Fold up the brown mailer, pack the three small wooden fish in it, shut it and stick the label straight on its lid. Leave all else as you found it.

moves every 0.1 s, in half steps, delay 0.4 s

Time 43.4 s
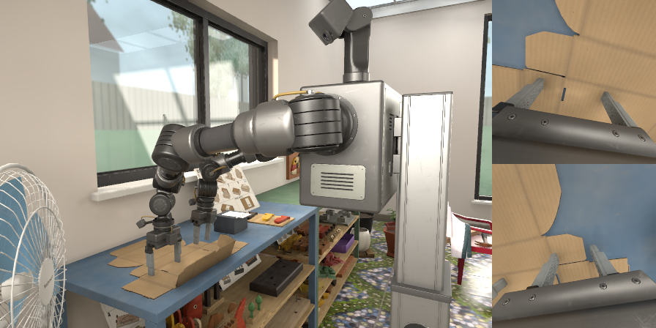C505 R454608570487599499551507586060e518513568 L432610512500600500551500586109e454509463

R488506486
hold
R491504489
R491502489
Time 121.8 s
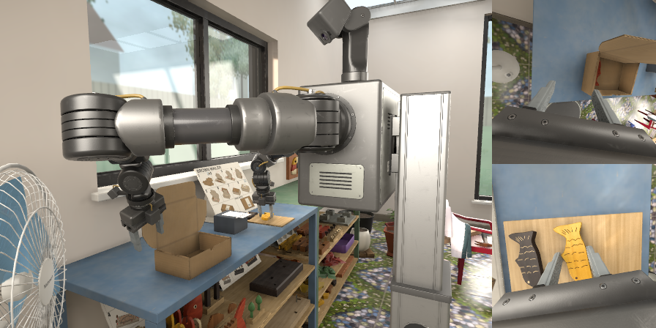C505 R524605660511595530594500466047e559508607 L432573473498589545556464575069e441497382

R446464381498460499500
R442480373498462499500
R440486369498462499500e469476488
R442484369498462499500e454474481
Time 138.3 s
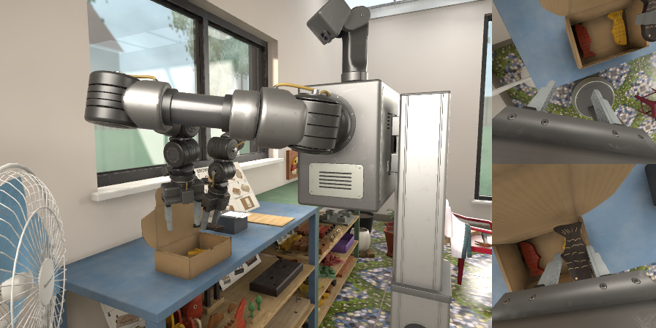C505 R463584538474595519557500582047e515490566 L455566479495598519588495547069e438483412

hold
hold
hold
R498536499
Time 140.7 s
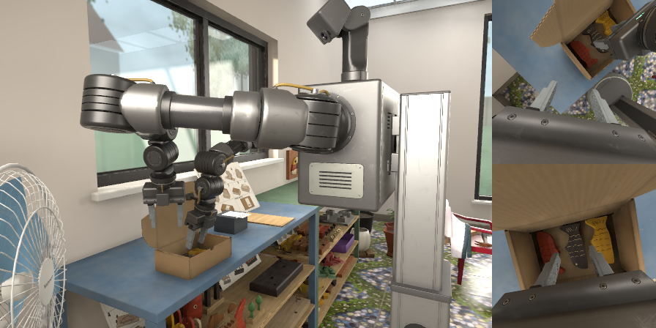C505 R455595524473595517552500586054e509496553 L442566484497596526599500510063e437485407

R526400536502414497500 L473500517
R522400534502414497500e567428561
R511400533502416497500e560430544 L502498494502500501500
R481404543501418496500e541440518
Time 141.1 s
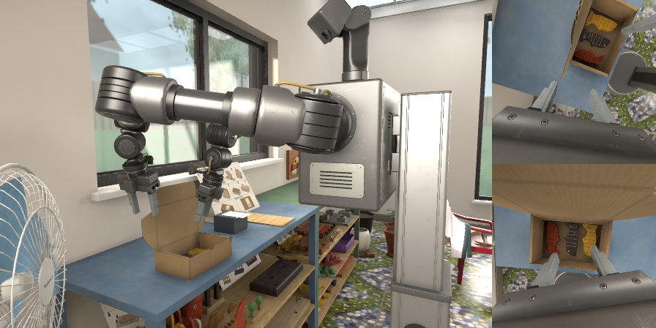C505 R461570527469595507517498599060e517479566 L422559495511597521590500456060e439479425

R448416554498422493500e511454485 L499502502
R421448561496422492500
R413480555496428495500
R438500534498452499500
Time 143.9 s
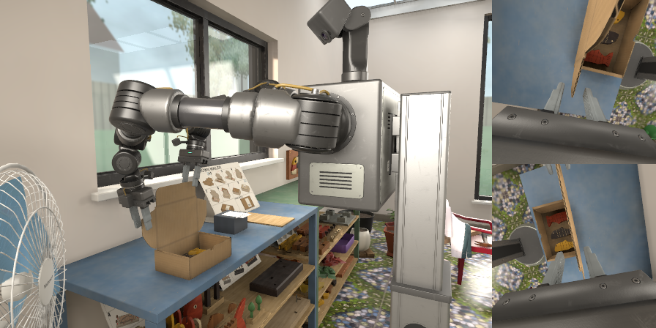C505 R448547545486596477415500552030e521465567 L420572500512597519586500448029e440485434

R509504494515500521500e530484534
R517506490525500540500e550472554
R522508487534498555500e554468552
R525514486538498563500e536474532
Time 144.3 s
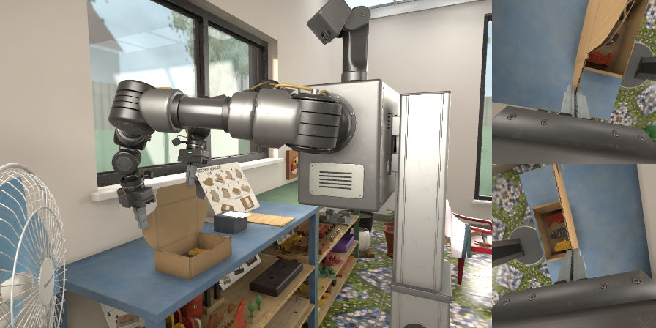C505 R448547546486596477415500552002e521465567 L420572500512597520586500448002e440485434

R523518485542500568518 L500500500498500499500
R523524485544500569500
R522528487544500569500
R525534483534498552500
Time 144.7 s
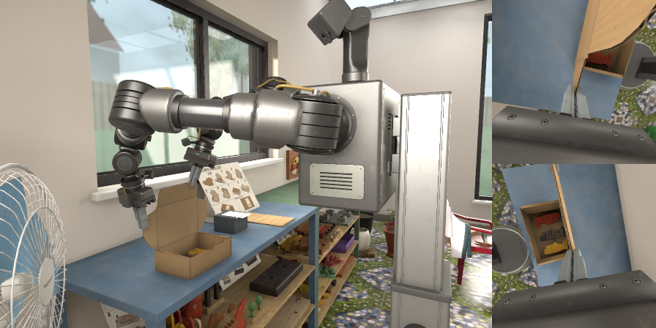C505 R450547544463593491418473550002e529461575 L420572500511597520585501448002e440485433

R525540483517498527500e465568490 L498500499
R519546487e482566507
R514548495
R507552498e493552510
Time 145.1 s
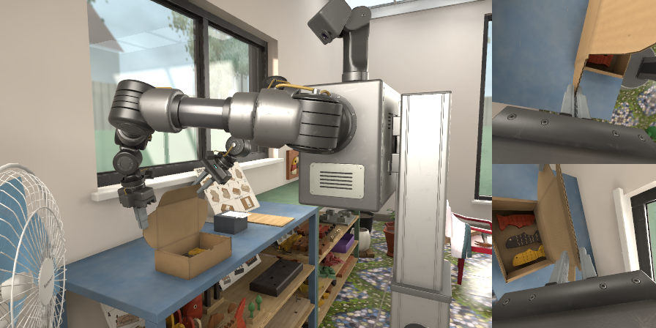C505 R455550542425564514443426535021e528462575 L420572500511597520585501448002e440485433

R499550502e501562523
R492548507e506558526
R487542511e507542520
R489532509e503524510
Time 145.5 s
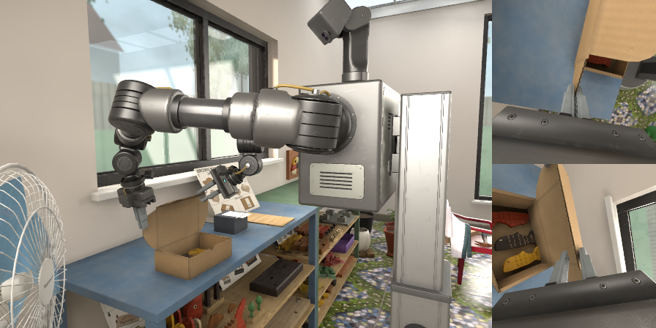C505 R459557539417553518453417529021e523473574 L420572500511597520585501448002e440485434

Re504512505
R504496501
R514472495
R515454493
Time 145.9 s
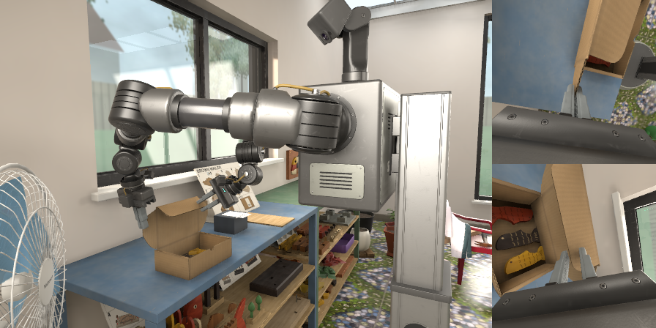C505 R458566540417553518453417529020e523483577 L420572500512597520585500448002e440485434

R506446495
R506446505
R517448515500500500530
R537456537491502481500
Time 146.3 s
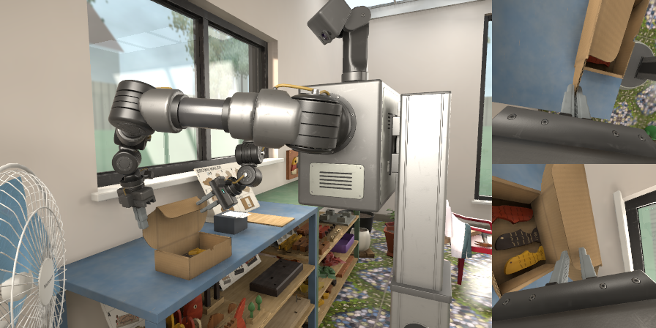C505 R458565540417553518452417529020e523483578 L420572500512597519585500448002e440485434

R556462563476504455500
R554476579466504435500e614436585
R538492580459502428500e595462567
R507512575459500428500e542492531
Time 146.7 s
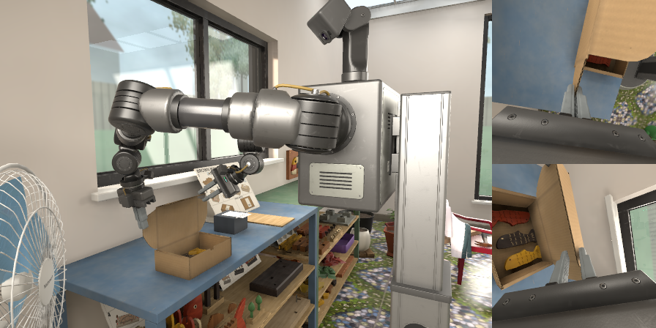C505 R460555540418554518452417529020e525475578 L420572500512597519585500448002e440485434

R476532570461502432500e485520497
R459550559466502441500e440538466
R457568545469502450500e417554447
R467568528479500465500
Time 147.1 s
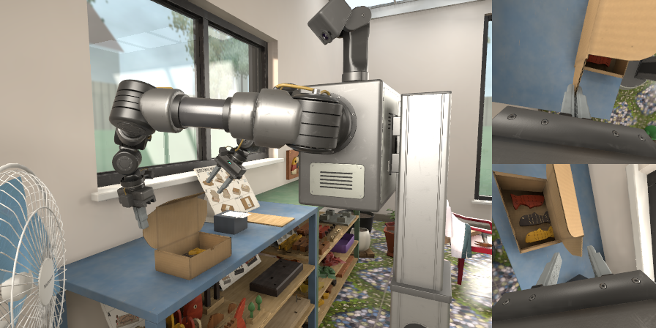C505 R469550554443582507428446543050e543464592 L420572500512597519586500448002e440485434

R482558511
R492548497498500496500
R496544492
R498534493500502500460
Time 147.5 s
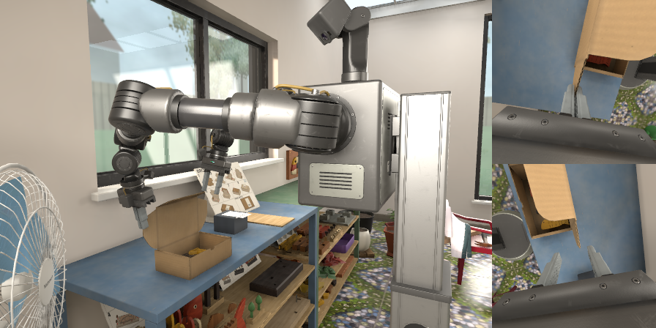C505 R463559566481597485415491551050e535470587 L420572500512597519585500448002e440485434

R498520496500502500460
R498506499500500500460
R500500500502500501460
R500498500502500501473
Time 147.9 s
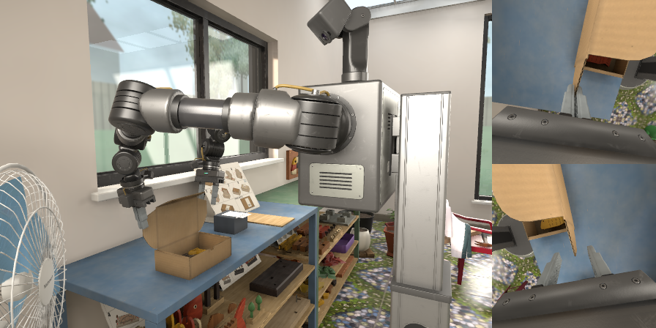C505 R461569566489597480414500551050e528479583 L420572500512597519585500448002e440485434

hold
hold
hold
hold
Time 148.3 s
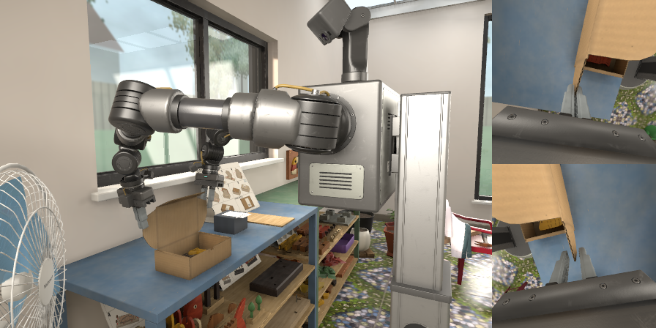C505 R460572566489597481414500552013e527480582 L420572500512597519585500448002e440485434

hold
R505500496500512500500 L505500496500488500500
R515500489500538500500 L516500492500462500500
R523500479500564500500 L528500488500434500500
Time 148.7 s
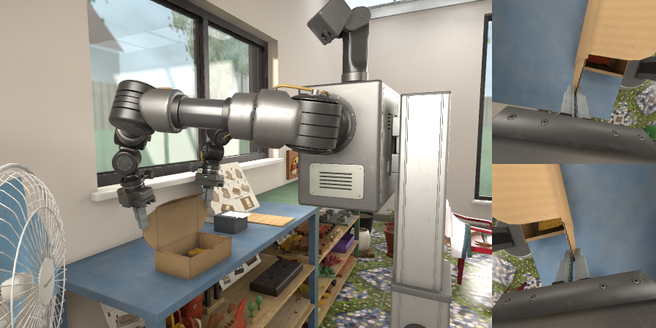C505 R460572566488597481415500552003e528480582 L420572500512597519585500448002e440485434

R527500470500586500500 L540500489500414500500
R524500460498598499500 L545500496498402499500
R519500454498608499500 L549500504498394499500
R509500450500610500500 L549500514500390500500
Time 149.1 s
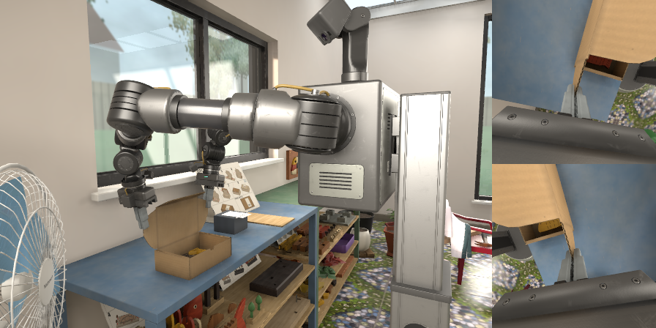C505 R461572565486598483420500561002e529480584 L421572499509597520590500457002e440486431

R501500448500612500500 L548502523500388500500e512492555
R497502450501604506500 L544502527503394502500e519472573
R496506455505590514500e452498443 L540506524509410509500e521466570
R504516461510566527500e464490451 L538516513517434520500e519472556
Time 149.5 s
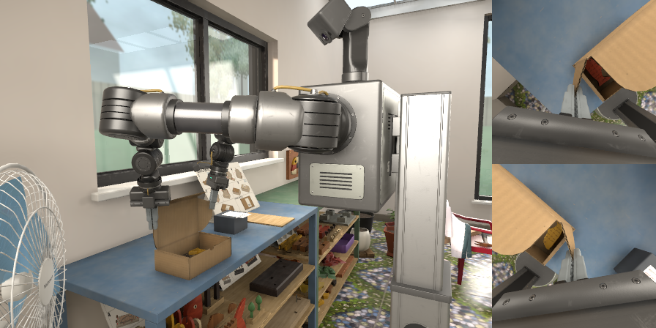C505 R466572558479598494472500596002e532483588 L429572498495597522598500519002e438490424

R518526469515536541500e480502473 L535526496527464534500e511492535
R529534474518512553500 L535536483531486545500e510520537
R531540478519500559500 L531542481531496550500e516542556
R525540483516496556500 L526542484529498548500e534544592
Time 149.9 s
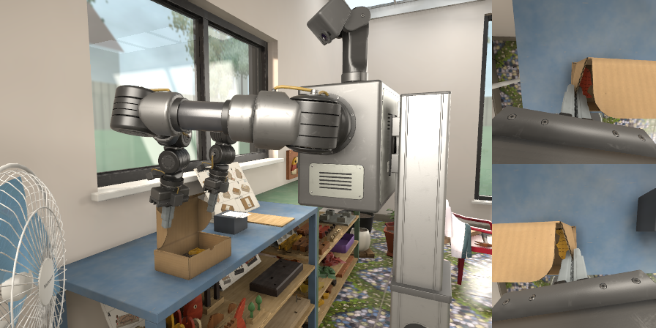C505 R466572549476597511541500591002e524485580 L438572503479596516561501579002e441486436

R519538487513494549500e472560457 L518542489525498543500e560536621
R515532489511492543500e464548437 L513536492521500535500e586528647
R511520491506494529500e472530447 L507522498513500522500e573516610
Le540506554
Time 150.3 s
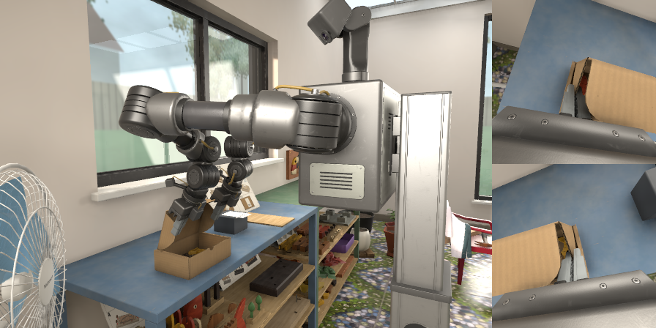C505 R470578544450582528554505584003e520489574 L444578501451582529548498588002e443488444

hold
L497504498500500500500
R500498497
hold
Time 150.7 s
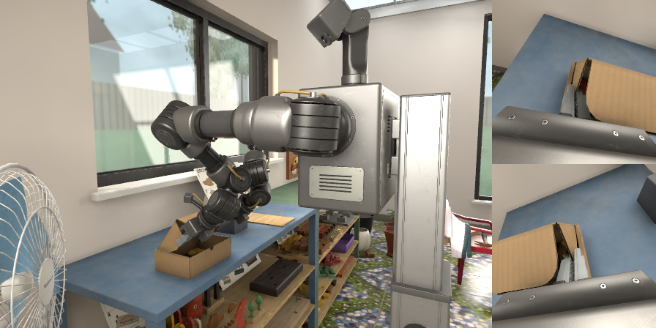C505 R473585542429562533549511586004e513499562 L448585499433562540549497587002e457494468

R502498497498496503520
hold
hold
R501500498
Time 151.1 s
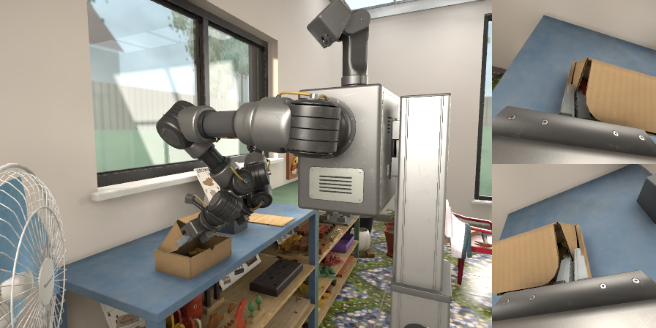C505 R473585542429562533550511586004e513499561 L448585499432562540549497587002e458494470

hold
hold
R510502493496500495500e501490498
R533510479489500485500e498472496
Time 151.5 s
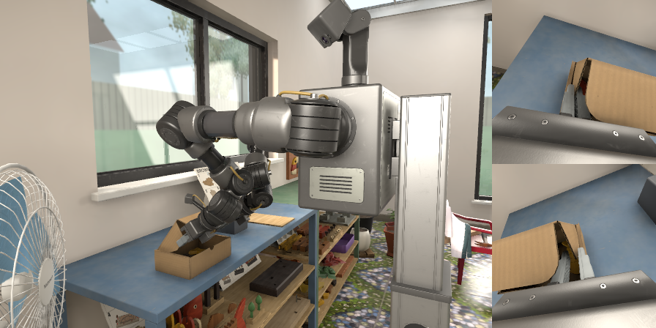C505 R473585542428561533549511587024e513499561 L448585499432562540549497587002e457494469

R546510481485500477500e508462516
R548504505485500477500e531472560
R541488535479504482500e571480616 L500500500
R532466551462508487500
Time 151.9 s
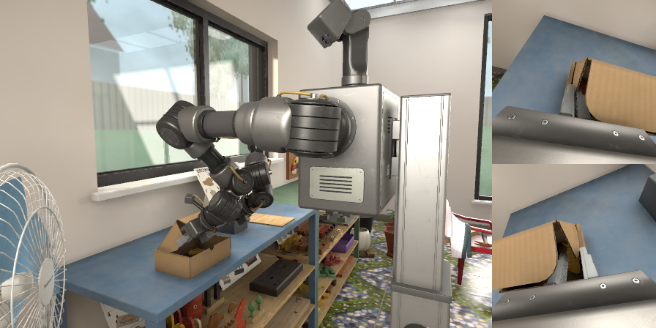C505 R474585542428562531548512587024e513499562 L448585499432562540549497587002e457494469

R524444555449514492500
R511432540444528492500
R500432520449544485500
R489434502453554476500
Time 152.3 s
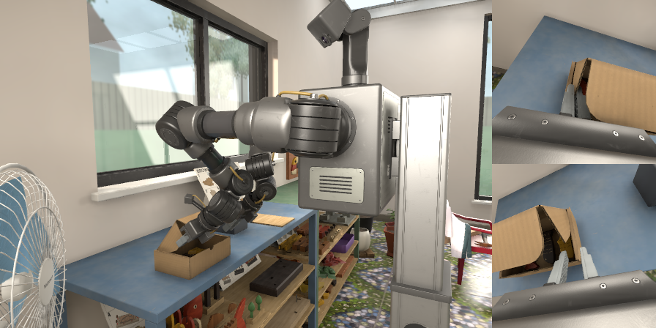C505 R483586542438575525551514585024e518493572 L447585499432562540549497587002e457494469

R484436495456558473500
R481438496457560471500
R484444495458560472540e499454487
R475452484462560470540
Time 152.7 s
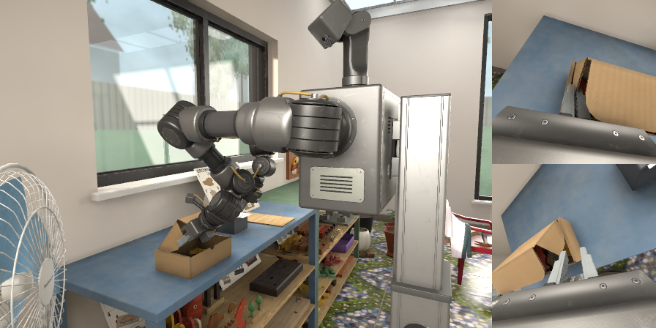C505 R486574550447584508567536565024e540485595 L448585500432562540549498587002e457494469

R465460467470560466540
R448476445477562461539
R438490432482562457500
R435504426484562454500
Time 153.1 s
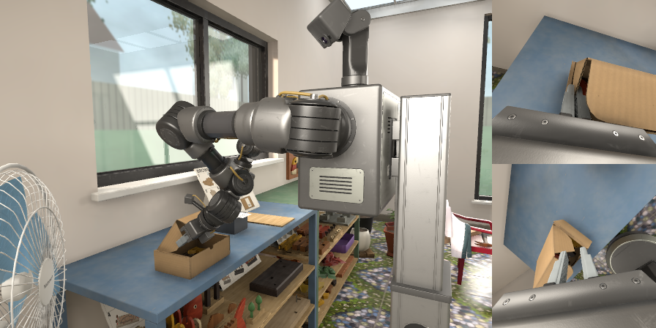C505 R483563549463593500589535528024e542474594 L447585499432562540549497587002e457494469

R440512426486560455500e408514371
R453542439491544469500e429526391
R466570455496522485500
R487574473
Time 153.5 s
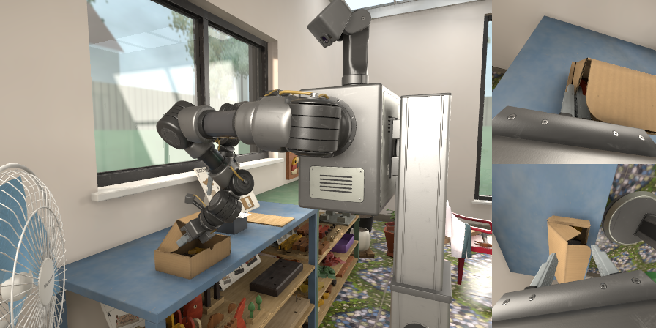C505 R473557540488599492597510477071e529472581 L447585499432562540549497587002e457494469

R505552486
R511522495500500503500
L502500501503500500522
R501502498
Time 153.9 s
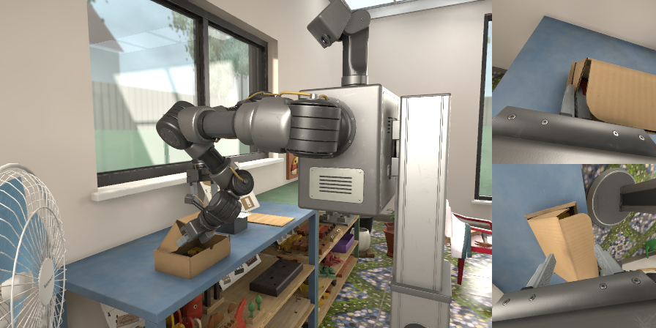C505 R464562528507599486585486450073e514477559 L447585499432562540549498587002e457494469

hold
L498500499500500500500
R500500500
hold
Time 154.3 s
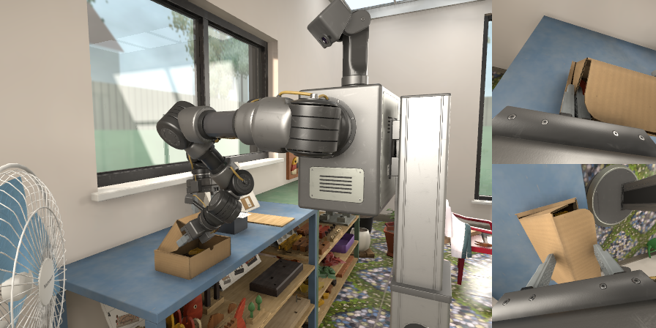C505 R465571526508599486585486449073e513482559 L448585499432562540549497587002e457494469

L503500500
R504504498 L521506488494500491500e509478509
R505508496 L540512472487500478500e501458498
R505508496 L529506460483500475500e474456461
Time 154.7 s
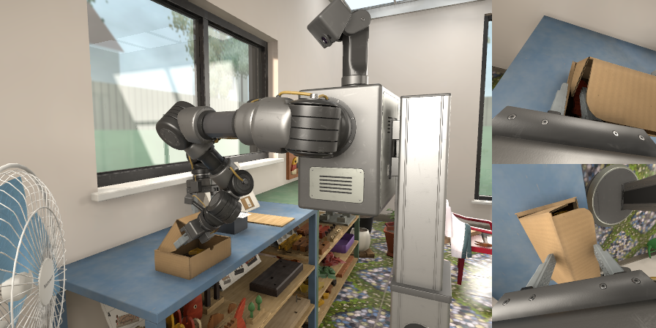C505 R464571525508599486585486449073e513482559 L447585499432562540549497587024e457494469

R504506498 L505500452488498476500e438472408
L482496457502496470500e404486336
L474498468518492459500e395504277
L469494478527488453540e414522251
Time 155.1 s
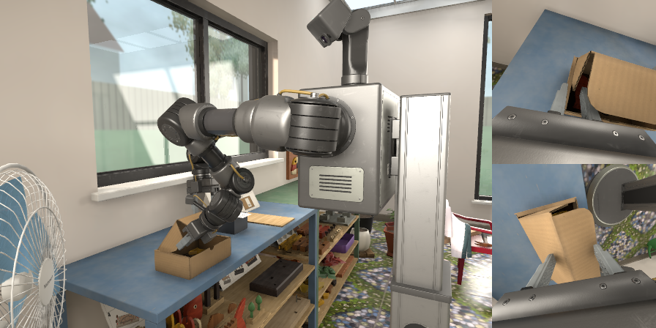C505 R465571525507599486585486449073e513482560 L451586497436567538548497587024e458490470

L469490485533482445540e447546251
L465488487534474436540e476554275
L463490493528458431532e494534352
L470492500514442433500e500504446
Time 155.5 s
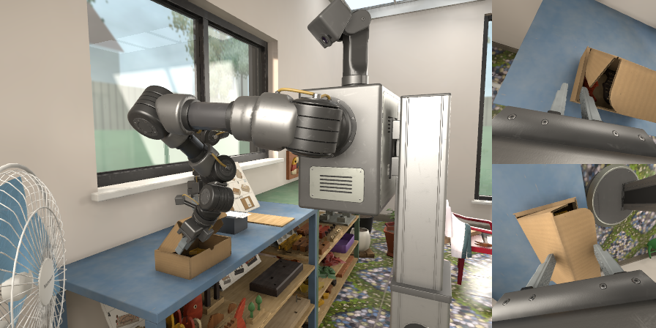C505 R465572525507599486585486449073e513483560 L450586489450579536544488589024e443487444

L479496509501432434500e500488503
L482498514496432435500e499490522
L483502513494430434500
L485502514493430435500
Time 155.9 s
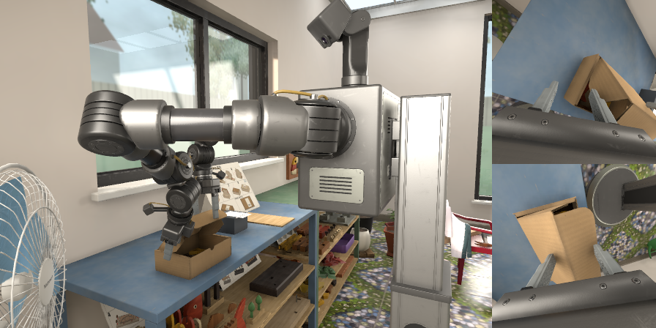C505 R465572525507599486585486449073e513483560 L443585486476585546516457589067e437495404

L492512529486430438500
L501524553479432440500
L510534557479448455500
L513540539487472478500
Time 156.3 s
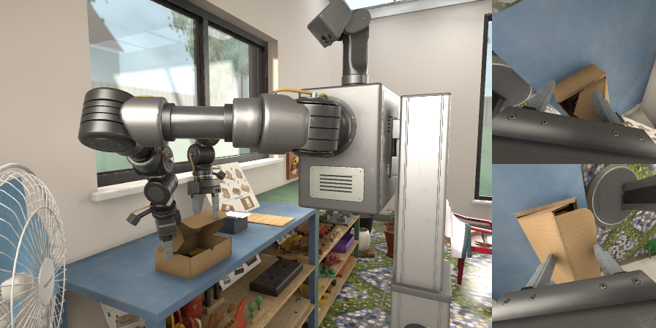C505 R465572525507599486585486449073e513483560 L440584488496592539456463582070e437493405

R503506500 L508538516
R506514495 L503532502
R508516493 L501522498
R505512496
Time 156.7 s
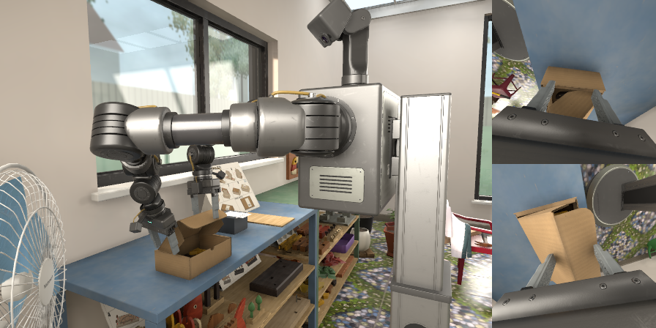C505 R465572525507599486585486449073e513483560 L439588496517593532417497555070e437499418

hold
hold
R500506500500500500494
R502514501507500510500
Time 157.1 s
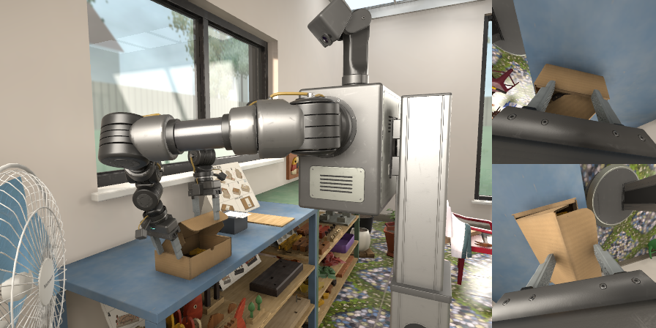C505 R466573524507599486585487449073e513484560 L440593499518593531414500552069e438503422

R503520502515500523488
R502522504520500534500
R501520506522500538493
R496518505522500538500
